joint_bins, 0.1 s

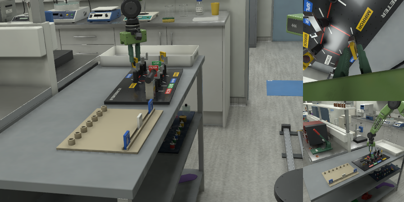R joints 17 55 98 0 27 -125, 864 -253 104, 0 0 -100, 95 30 0, 22. Torso joints 849. Base. Camera 1320 1566 546, -26 -91 -32, -95 29 -6

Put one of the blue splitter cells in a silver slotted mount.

128 126 128 128 130 128 53 128 128 128 128
